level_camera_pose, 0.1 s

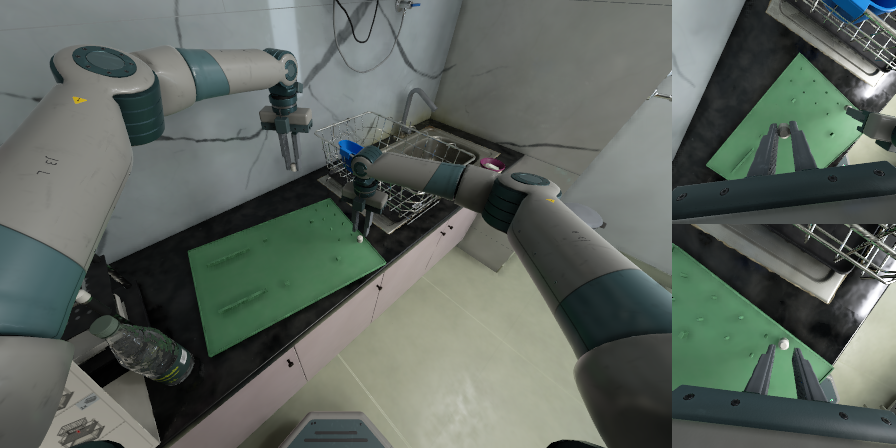R 84 606 554, 0 100 -1, 87 -1 -50, 30. L -129 413 644, 1 100 0, 98 -1 -18, 20. Base. Head 0 46. Camera 1527, 0 72 69, 100 0 0
R521651388500600499587499450030 L468603411501600500598499482020 B500500500 E500500

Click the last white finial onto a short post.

R521651389500600500587500450030 L464601413500600500598500483000 E499500
